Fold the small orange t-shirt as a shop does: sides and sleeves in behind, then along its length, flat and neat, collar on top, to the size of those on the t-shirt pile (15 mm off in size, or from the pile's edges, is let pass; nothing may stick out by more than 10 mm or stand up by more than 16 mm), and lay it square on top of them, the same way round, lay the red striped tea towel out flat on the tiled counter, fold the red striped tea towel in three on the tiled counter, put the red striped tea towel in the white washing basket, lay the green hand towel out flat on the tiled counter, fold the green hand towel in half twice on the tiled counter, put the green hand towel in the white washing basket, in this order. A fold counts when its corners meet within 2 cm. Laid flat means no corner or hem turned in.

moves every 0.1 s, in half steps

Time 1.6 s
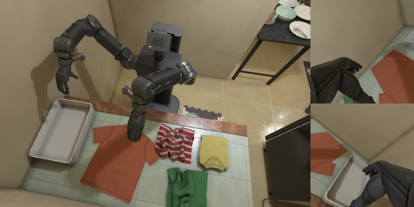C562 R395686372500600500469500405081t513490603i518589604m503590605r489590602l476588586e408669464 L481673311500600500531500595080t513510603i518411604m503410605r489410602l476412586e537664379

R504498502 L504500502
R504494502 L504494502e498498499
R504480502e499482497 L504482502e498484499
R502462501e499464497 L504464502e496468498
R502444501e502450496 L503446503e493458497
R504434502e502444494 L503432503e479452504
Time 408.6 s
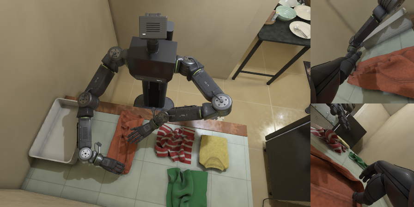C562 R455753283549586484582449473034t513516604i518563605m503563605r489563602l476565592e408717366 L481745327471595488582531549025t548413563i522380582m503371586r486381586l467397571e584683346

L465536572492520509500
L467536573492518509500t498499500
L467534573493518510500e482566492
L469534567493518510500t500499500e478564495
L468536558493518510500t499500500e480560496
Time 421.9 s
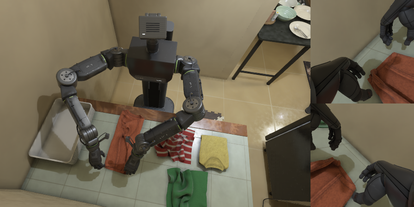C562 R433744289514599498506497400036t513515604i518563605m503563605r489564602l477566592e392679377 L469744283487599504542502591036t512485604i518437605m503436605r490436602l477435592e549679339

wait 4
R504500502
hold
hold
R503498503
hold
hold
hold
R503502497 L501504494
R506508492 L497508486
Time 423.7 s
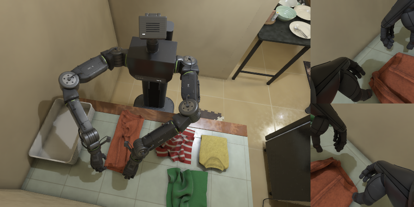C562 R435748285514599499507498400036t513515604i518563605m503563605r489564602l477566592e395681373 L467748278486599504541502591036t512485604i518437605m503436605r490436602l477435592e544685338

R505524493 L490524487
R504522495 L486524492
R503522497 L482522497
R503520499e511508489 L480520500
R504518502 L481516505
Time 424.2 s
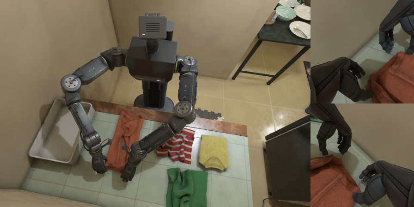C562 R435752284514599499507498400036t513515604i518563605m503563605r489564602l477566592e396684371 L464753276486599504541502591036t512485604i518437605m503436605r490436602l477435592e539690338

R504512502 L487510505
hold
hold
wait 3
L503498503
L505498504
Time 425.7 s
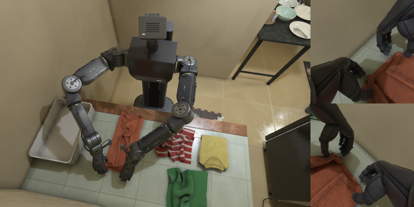C562 R436755284514599499507498400036t513515604i518563605m503563605r489564602l477566592e397684371 L462755276486599503541503591036t512485604i518437605m503436605r490436602l477435592e537691338

R503506503 L498506504
R503506503 L499506502
R503508503 L499506502e490506502
R501508503 L501506503e490502502
R502508501 L501506503
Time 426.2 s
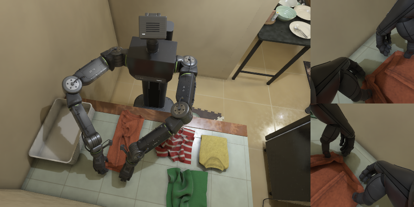C562 R436757284514599499507498400036t513515604i518563605m503563605r489564602l477566592e397685371 L461756276486599503541503591036t512485604i518437605m503436605r490436602l477435592e536692339

R502506501 L501508503
R504506502 L501506503
R503506503 L500508504
R503506503 L498508504
R501498503 L501498503
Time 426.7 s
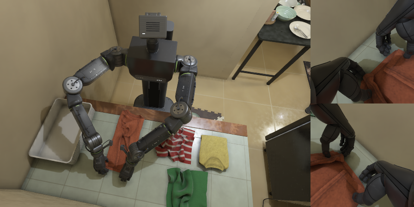C562 R436758284514599499507498400036t512515604i518563605m503563605r489564602l477566592e397686370 L461758276486599503541503591036t512485604i518437605m503436605r490436602l477435592e536693339

R502498501
Rt500499501
hold
L503500503
hold
Lt501499501
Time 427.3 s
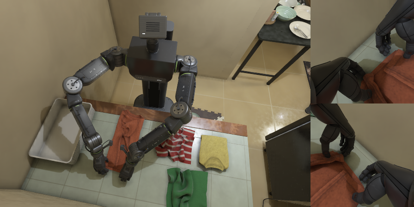C562 R436758284514599499507498400036t512515605i518563605m503563605r489564602l477566592e397686370 L461758276486599503541503591036t512485604i518437605m503436605r490436602l477435592e536692339

R501500503503500499500 L502500501503500499500
R501502503506500501500 L502502501506500496500
R502504501509500499500 L500504500509502495500t501500500
R502504501511500500500t501499500 L501504503511502496500
R502502501509500499500 L501504503510500498500
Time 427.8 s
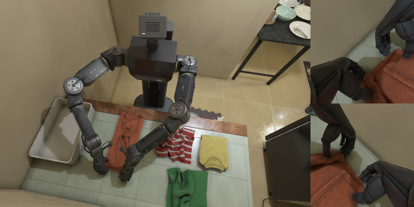C562 R436758284514599504507503400035t513515605i518563605m503563605r489564602l477566592e398686369 L461758276489599509541497591035t513484605i518437605m503436605r490436602l477435592e534694339

L501502503505500498500
R502502501502500501500
Lt500501499
hold
hold
Rt500504499i500497500m500497500r500496500l500498500 Lt500497500i500504500m500503500r500503500l500504500
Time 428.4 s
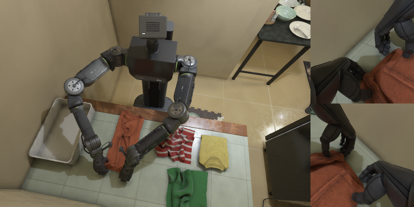C562 R436758284514599506507505400036t513515605i518563605m504563605r489564602l477566592e399687369 L461758276490599510541495591036t513485604i518437605m503436605r490436602l477435592e533695339

R502502505t500506499i500496500m500496500r500495500l500496500 L503500503t500496501i500505500m500504501r500505500l500505500
R501502507t500505500i500496500r500495500 L504500506i500505500m500504501r500505500l500505500
R502502510i500496500m500496500r500495500l500496500 L505500509t500496500i500506500m500505500r500505500l500505500
R502502510t499503500i500496500m500496500r500495500l500496500 L505502509t500495500i500506500m500506500r500505500l500505500
R501502509t499504500i500496500m500496500r500494500l500496500 L505502509t500495500i500506500m500506500r500505500l500505500
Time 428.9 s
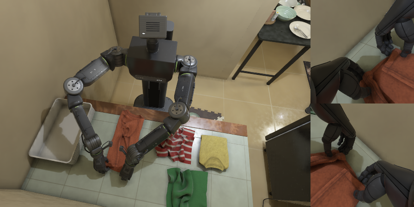C562 R436758285514599506507505400023t513522604i518557605m504557605r489555602l477560592e398686369 L462758277490599510542495591022t513480605i518446606m503444605r490444602l477443592e534694339

R501502509i500496500m500496500r500494500l500495500 L505502509t500495500i500506500m500505500r500505500l500505500
R501502509t500503500i500496500m500496500r500494500l500495500 L505502509t500495500i500506500m500506500r500505500l500505500
R501502509t500503500i500496500m500496500r500494500l500495500 L506502507t500495500i500507500m500506500r500505500l500505500
R501502509t500503500i500496500m500496500r500494500l500495500 L506502507t500495500i500507500m500506500r500505500l500505500
Rt500503500i500495500m500496500r500494500l500494500 L504502506t500494500i500508499m500506500r500505500l500505500
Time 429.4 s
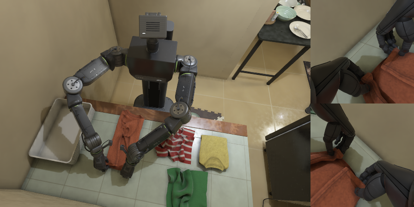C562 R436758286514599506507505400013t513527604i518552605m504552605r489547603l477553592e397686370 L462758278489599510542495591009t513474605i518453607m503452606r490451602l477450592e535693339

R502504505t500503500i500495500m500496500r500494500l500494500 Lt500494500i500509498m500506500r500505500l500505500
Ri500495500m500496500r500494500l500494500 L503502503t499493499m500506499r500505500l500505500
R501502503t500503500i500495500m500495500r500495499l500494500 Lt500496499i499504499m500506499r500505500l500505500
Rt500504501i500494500m500495500l500494500 Lt501487496i498508497m500503498r500506500l500505500
R501504503i500494499m500495500l500495500 Lt503472488i497517493m501506496
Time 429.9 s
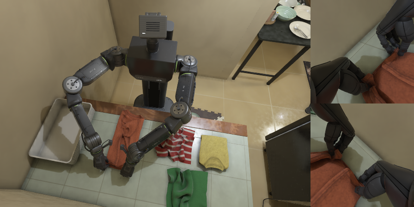C562 R435758286514599506507505400005t513529605i518545606m504547606r489539602l476543592e397686370 L462758279489599510541495591002t513472605i518456606m503459605r490459602l476458592e535693339

Rt499506500i500493498m500494500 Lt505460478i497524488m501509494
Rt499504499m500493499 Lt506459475i497524487m501510494
Rt499503499m500493499 Lm500511494
Rt500514496i498494498m500496498
Rt502529487i498487494m500493495 Lt506460475
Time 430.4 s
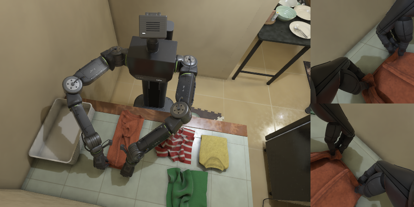C562 R435758286514599506507505400001t513529606i518542606m503543607r489538602l476540592e397686370 L462758279489599510541495591000t513469605i518457606m504458605r490461602l476460592e536693339

Rt505541477i497479489m501489493 Li497525486
Rt506542473i499477487m502488492
Rm502488493
Rt506541474
hold
